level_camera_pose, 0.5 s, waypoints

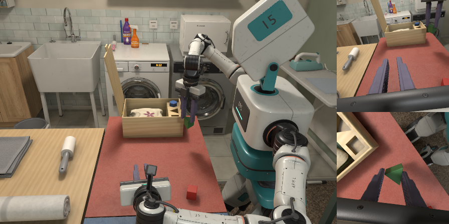R 107 608 1011, 0 100 0, 73 0 -68, 41. L -67 569 624, -17 31 94, 98 0 18, 20. Base. Camera 773, 2 50 87, 100 -3 0
R527652503500600500573500432041 L483642406483531594598500518020 B500500500

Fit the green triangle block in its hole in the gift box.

R524645513500600500586500449035 L483642406483532593598500517020
